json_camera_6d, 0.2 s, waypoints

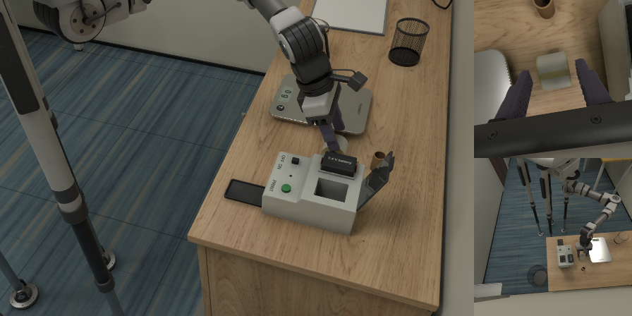R 203 -47 973, 40 72 57, -31 69 -66, 53. Camera 1534, 0 -69 -72
{"arm": {"position": [0.203, -0.047, 0.973], "rotation": [0.865, -0.084, -0.495, -0.310, 0.687, -0.657], "gripper": 0.053}}

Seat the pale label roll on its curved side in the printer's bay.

{"arm": {"position": [0.205, -0.042, 0.977], "rotation": [0.865, -0.086, -0.494, -0.308, 0.686, -0.659], "gripper": 0.053}}
